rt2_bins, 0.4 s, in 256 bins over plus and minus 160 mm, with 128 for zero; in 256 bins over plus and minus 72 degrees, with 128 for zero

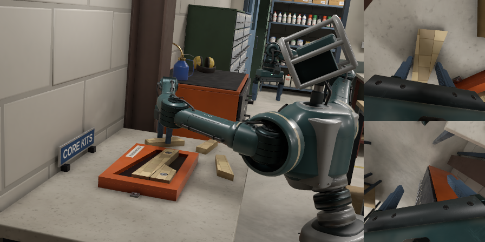R 416 -376 183, 0 0 -100, 47 88 0, 110. L 572 85 29, 0 0 -100, -95 32 0, 58. Base. Camera -512 1267 509, 63 -74 -24, -74 -66 10

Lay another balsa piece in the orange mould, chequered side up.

0 128 128 128 128 128 128 0 128 128 129 128 128 128 153 128 128 128
